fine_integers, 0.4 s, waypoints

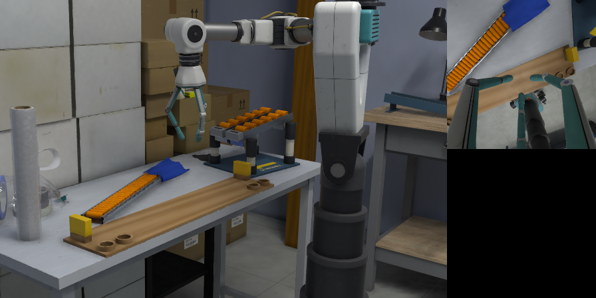R 467 -204 932, -2 -7 -100, -93 -37 5, 46, tips 0 -29 199, 25 14 199, -26 14 199. Base. Camera -218 1335 1307, 35 -91 -24, -93 -36 2
46656,-20370,93164,25429,-17179,355,4561,0,-2909,19941,2537,1430,19935,-2563,1440,19949,0,0,0

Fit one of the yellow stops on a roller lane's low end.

50225,-3916,90413,28498,-12423,50,4564,0,-2985,19961,2495,1483,19945,-2571,1493,19882,0,-12,1
